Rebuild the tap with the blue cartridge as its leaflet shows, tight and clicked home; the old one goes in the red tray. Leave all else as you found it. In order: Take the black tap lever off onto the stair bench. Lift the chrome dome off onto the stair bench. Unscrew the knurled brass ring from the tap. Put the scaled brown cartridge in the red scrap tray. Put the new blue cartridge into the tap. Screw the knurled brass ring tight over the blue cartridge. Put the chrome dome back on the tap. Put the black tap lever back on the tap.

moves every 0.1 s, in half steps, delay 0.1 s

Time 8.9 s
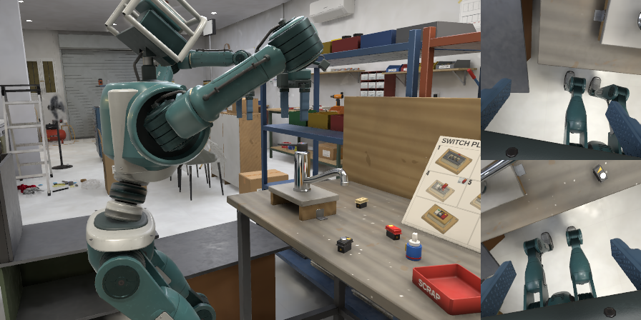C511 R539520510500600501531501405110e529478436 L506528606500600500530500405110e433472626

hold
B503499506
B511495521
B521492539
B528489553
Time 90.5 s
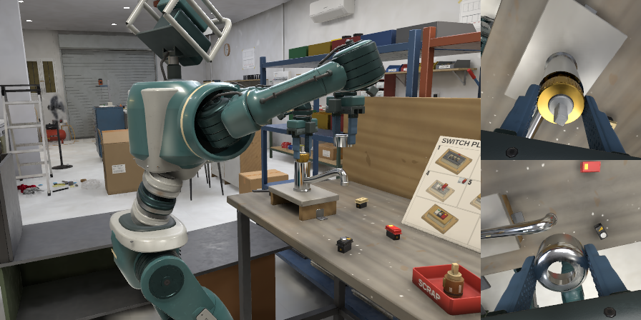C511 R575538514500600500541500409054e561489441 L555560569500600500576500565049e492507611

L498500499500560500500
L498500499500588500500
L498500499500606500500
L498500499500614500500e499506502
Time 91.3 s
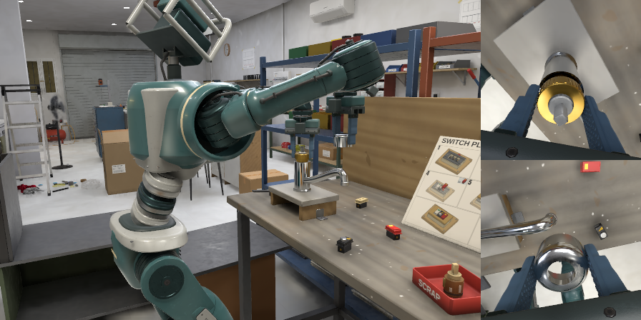C511 R575538514500600500541500409054e561489441 L555560569500600500588500453049e492509611

L498500499500616500500e500502500
L498500499500616500500
L498500499500616500500
L498500499500616500500e500500500
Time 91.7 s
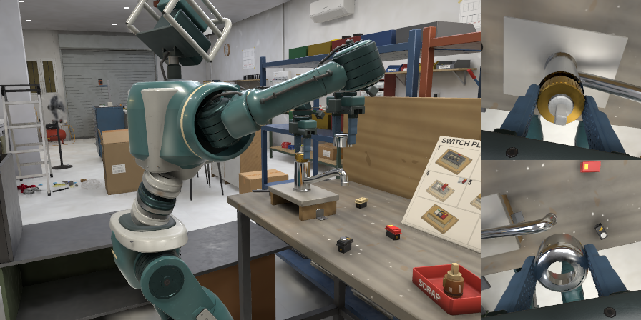C511 R575538514500600500541500409054e561489441 L555560569500600500524500403049e492509611

L498500499500616500500
L498500499500614500500
L498500499500614500500
L498500499500616500500e500500500
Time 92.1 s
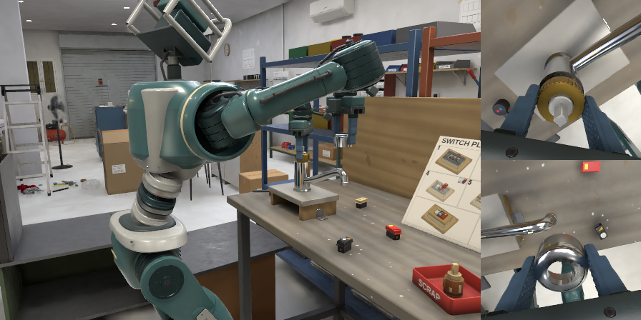C511 R575538514500600500541500409054e561489441 L555560569500600500445500417049e492510611

L498500499500616500500
L498500499500616500500
L498500499500616500500
L498500499500616500500e499504502
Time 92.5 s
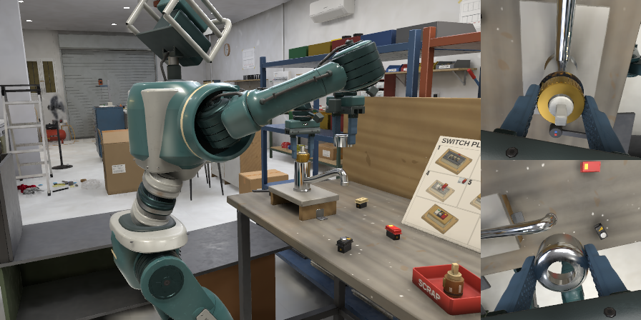C511 R575538514500600500541500409054e561489441 L555560569500600500401500485049e493511611

L498500499500616500500
L498500499500616500500e500498500
L498500499500616500500
L498500499500616500500
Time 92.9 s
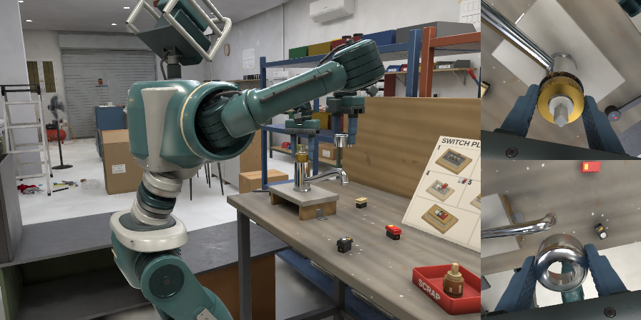C511 R575538514500600500541500409054e561489441 L555560569500600500423500564049e493512611

L498500499500616500500
L498500499500616500500e500500500
L498500499500612500500
L498500499500592500500
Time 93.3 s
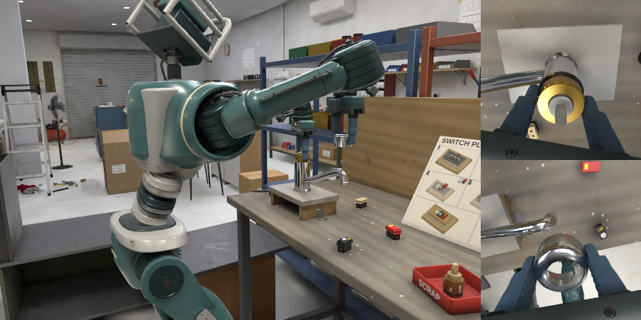C511 R575538514500600500541500409054e561489441 L555560569500600500495500600049e493513611

L498500499500568500511
L498500499500538500500
L500500500500514500500
hold
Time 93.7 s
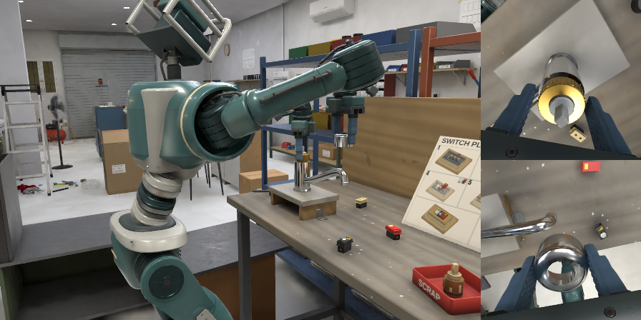C511 R575538514500600500541500409054e561489441 L554560569500600500545500589060e493513611

hold
hold
L500500500500472500500e500494500
L500500500500438500500
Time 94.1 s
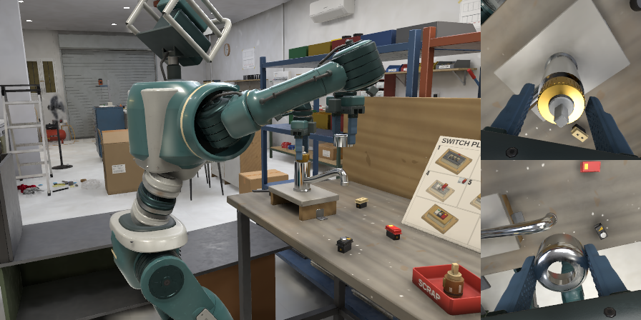C511 R575538514500600500541500409054e561489441 L554560569500600500544500590060e493513611

L500500500500410500500
L500502500500392500500e496496502
L500500500500382500500
L500498500500380500500
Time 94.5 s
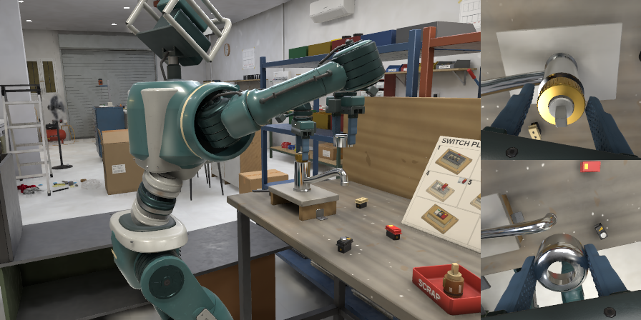C511 R575538514500600500541500409054e561489441 L554560569500600500477500597060e493512612

L500498500500380500500
L500502500500380500500e500494500
L500500500500380500500
L500500500500380500500
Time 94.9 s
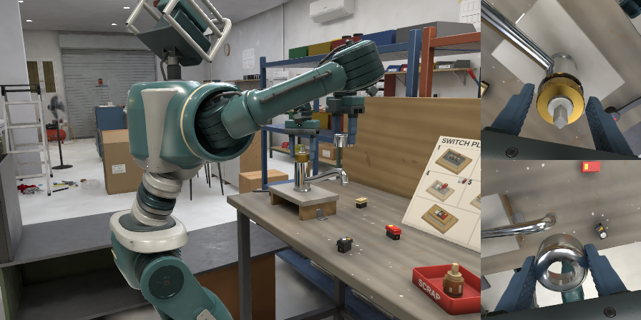C511 R575538515500600500541500409054e561489441 L554560569500600500410500544060e493512612

L499500502499380502500
L500500500500380500500e501492498
L500500500500380500500
L498500499500380500500
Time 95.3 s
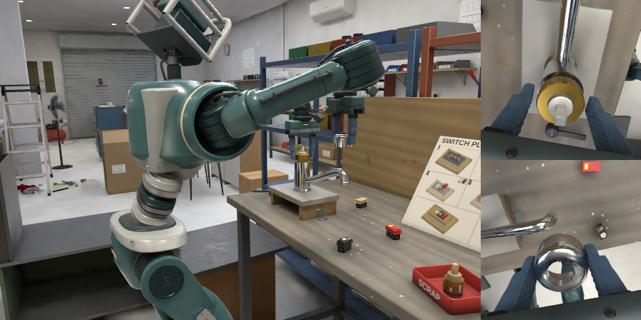C511 R575538514500600500541500409054e561489441 L554560569500600500409501460060e492511612

L500500500499380502500
L500500500500380500500e501492498
L500500500500380500500
L500498500500380500500
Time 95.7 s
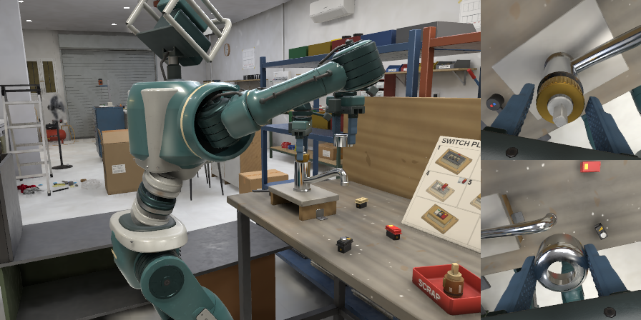C511 R575538514500600500541500409054e561489441 L554560569500600501472501404060e492510612

L500500500500380500500e501494498
L500500500500380500500
L500500500498380499500
L500500500498384499500e500494500
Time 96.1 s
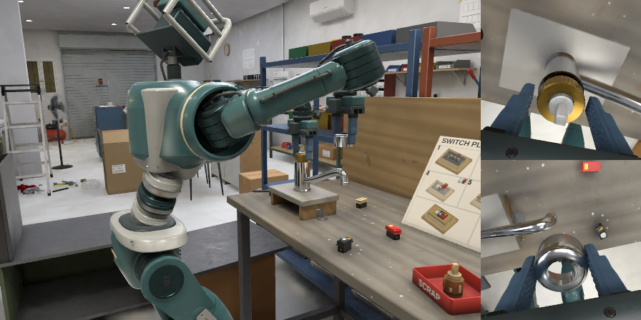C511 R575538514500600500541500409054e561489441 L554560569500600501556500417060e492509611

L500500500500406500500
L500500500500432500460
L500500500500462500460
L500500500500486500460
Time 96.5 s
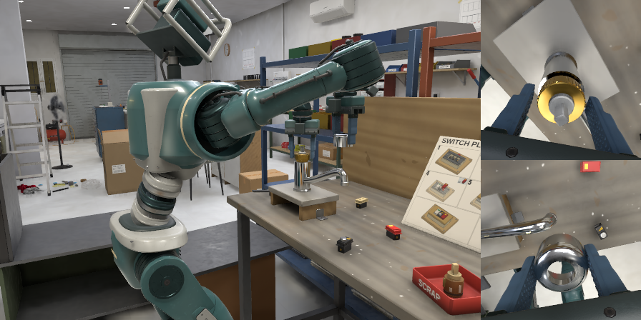C511 R575538514500600500541500409054e561489441 L554560569500600500594500465055e492508612

L500500500500498500460
L499500502500500500490
L499500502500500500490
L500500500500500500490
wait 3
L499500502500528500500
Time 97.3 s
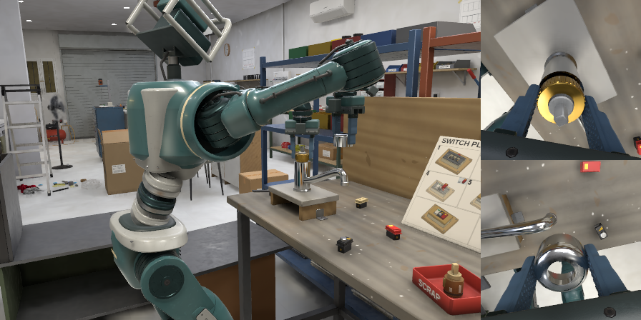C511 R575538514500600500541500409054e561489441 L554560569500600500595500468049e492508612

L499500502500560500500
L499500502500586500500e500498500
L500500500500604500500
L500500500500612500500
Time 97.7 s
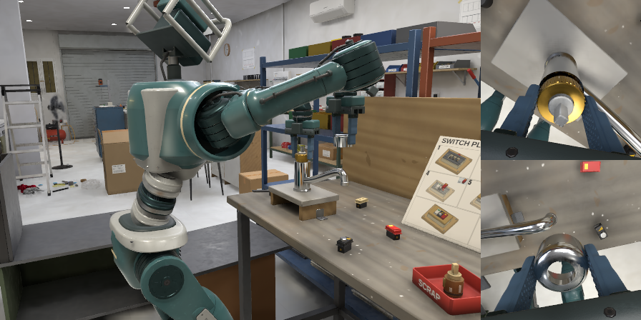C511 R575538514500600500541500409054e561489441 L554560569500600500570500428049e492509612

L500500500500614500500
L500500500500616500500e500500500
L500500500500616500500
L500500500500614500500
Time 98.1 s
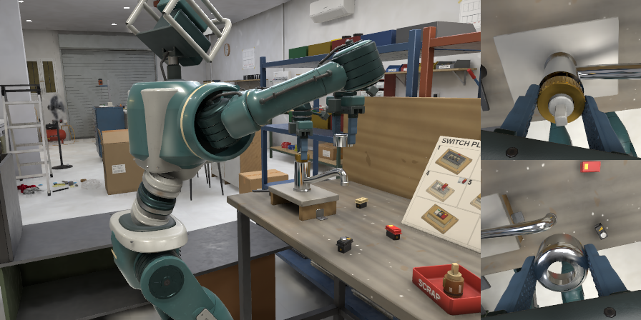C511 R575538514500600500541500409054e561489441 L554560569500600500494500400049e492510612

L500500500500614500500
L500500500500616500500e500502500
L498500499500616500500
L498500499501614498500
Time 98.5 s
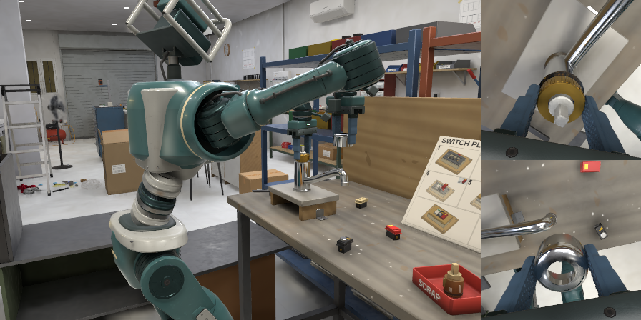C511 R575538514500600500541500409054e561489441 L554560569500600500422500438049e492511612

L498500499501614498500e499504502
L499500497500616500500
L499500497500616500500e501500498
L498500499498616499500
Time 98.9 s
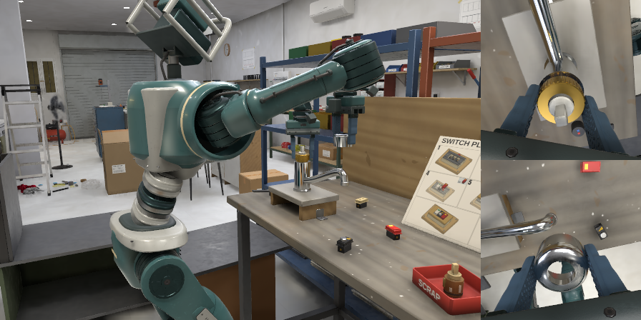C511 R575538515500600500541500409054e561489441 L555560570500600500401500517049e493512611

L498500499498616499500
L498500499498616499500e499500502
L497500498498612499500
L497500498498592499500
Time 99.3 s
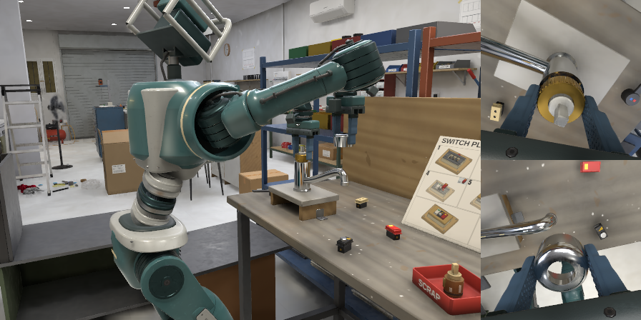C511 R575538514500600500541500409054e561489441 L555560569500600500446499584049e493512611

L498500499500570500500
L500500500500542500500
hold
hold
